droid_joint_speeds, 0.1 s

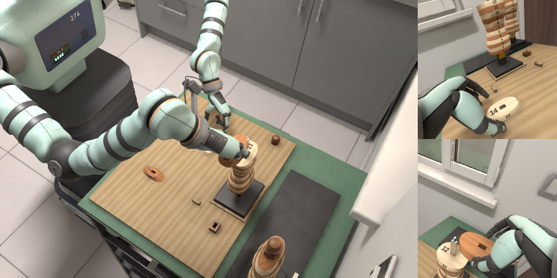R joints 73 20 -11 77 71 -106 76, 657 -58 321, 0 45 -89, 100 0 1, 26, tips 13 12 104, 14 63 105, 6 38 53. L joints 59 64 -75 116 42 -47 109, 488 127 66, -2 -45 -89, -100 3 0, 34, tips 13 -7 105, 13 -72 106, 6 -36 63. Torso joints 228. Base. Camera 856 -448 983, -32 48 -82, 83 55 -1

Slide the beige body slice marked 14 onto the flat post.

[0.09, -0.13, -0.10, -0.11, -0.13, 0.09, 0.06, 0.87, 0.009, 0.009, -0.001, -0.002, -0.009, -0.002, 0.000, 0.000, 0.000, -0.10, -0.28, 0.03, -0.24, -0.21, -0.02, 0.03, 0.57, 0.000, 0.000, 0.000, 0.000, 0.000, 0.000, 0.000, 0.000, 0.000, 0.000, 0.000, 0.000, 0.00]
